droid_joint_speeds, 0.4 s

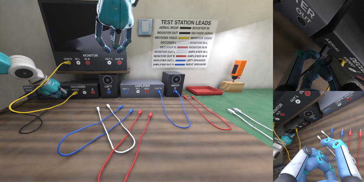R joints 109 28 -79 101 -112 72 80, 475 71 1085, 60 26 -75, -69 -30 -66, 0, tips 0 17 97, 15 0 123, 0 -17 70, -15 0 123. L joints 71 66 -89 79 -118 34 52, 641 424 860, 63 4 -78, 78 4 63, 0, tips 0 -17 96, 6 0 118, 0 16 70, -7 0 119. Torso joints 427. Base. Head 0 20. Camera 167 0 1060, 94 0 -34, 0 -100 0

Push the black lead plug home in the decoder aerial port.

[0.01, 0.01, 0.00, 0.03, 0.00, 0.01, 0.02, 1.00, 0.000, 0.000, 0.000, 0.000, 0.000, 0.000, 0.000, 0.000, 0.000, 0.000, 0.000, 0.000, -0.05, 0.13, 0.02, 0.23, -0.18, 0.03, 0.19, 1.00, 0.000, 0.000, 0.000, 0.000, 0.000, 0.000, 0.000, 0.000, 0.000, 0.000, 0.000, 0.000, 0.000, 0.000, 0.000, 0.000, 0.00, 0.00]
